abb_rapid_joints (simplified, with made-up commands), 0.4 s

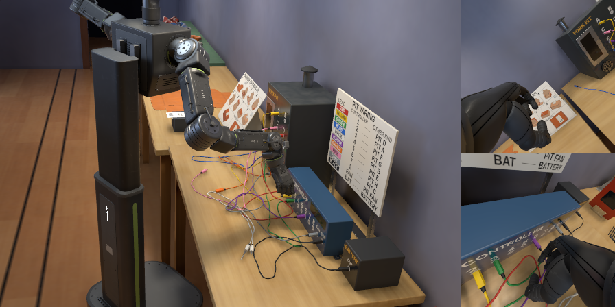R joints -43 43 23 108 25 -68 105, 263 -517 115, 23 25 -94, -9 -96 -27, 13, tips 14 21 90, 14 58 91, 5 37 63, -8 34 55, -18 32 50. L joints 24 107 -53 135 21 -6 63, 400 298 353, 29 -17 -94, -82 47 -34, 13, tips 14 -22 90, 14 -58 92, 5 -37 62, -8 -34 55, -18 -33 50. Torso joints 931. Base. Camera -1005 -1518 994, 64 65 -42, 73 -68 5
T_ROB_R: MoveAbsJ [-43.2,43.3,23.0,108.5,25.1,-68.2,105.1], v10, fine, tool0;
T_ROB_R: g_MoveTo 13.1;
T_ROB_R: Set_thumb [14.5,21.4,89.9];
T_ROB_R: Set_index [14.5,57.5,91.4];
T_ROB_R: Set_middle [4.8,36.6,62.5];
T_ROB_R: Set_ring [-8.2,34.0,55.2];
T_ROB_R: Set_little [-18.2,32.4,49.8];
T_ROB_L: MoveAbsJ [24.4,106.6,-53.2,135.2,21.5,-6.5,63.1], v10, fine, tool0;
T_ROB_L: g_MoveTo 13.1;
T_ROB_L: Set_thumb [14.3,-21.5,90.5];
T_ROB_L: Set_index [14.3,-57.6,91.6];
T_ROB_L: Set_middle [5.4,-36.7,62.2];
T_ROB_L: Set_ring [-8.0,-34.0,55.1];
T_ROB_L: Set_little [-17.8,-32.9,50.3];
Set_torso [930.8];
Set_base [0.0,0.0,0.0];

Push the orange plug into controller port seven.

T_ROB_R: MoveAbsJ [-50.2,49.2,21.9,119.5,40.3,-64.0,86.7], v300, fine, tool0;
T_ROB_R: g_MoveTo 13.7;
T_ROB_R: Set_thumb [14.5,20.7,89.9];
T_ROB_R: Set_index [14.4,57.6,91.4];
T_ROB_R: Set_middle [5.2,36.6,62.2];
T_ROB_R: Set_ring [-8.3,34.0,55.3];
T_ROB_R: Set_little [-18.1,32.8,49.2];
T_ROB_L: MoveAbsJ [24.4,106.6,-53.1,135.2,21.5,-6.5,63.1], v10, fine, tool0;
T_ROB_L: g_MoveTo 13.4;
T_ROB_L: Set_thumb [14.4,-21.4,90.5];
T_ROB_L: Set_index [14.3,-57.9,91.6];
T_ROB_L: Set_middle [5.4,-36.4,62.0];
T_ROB_L: Set_ring [-8.0,-33.9,54.8];
T_ROB_L: Set_little [-17.7,-33.0,50.3];
Set_base [0.1,-0.2,0.0];
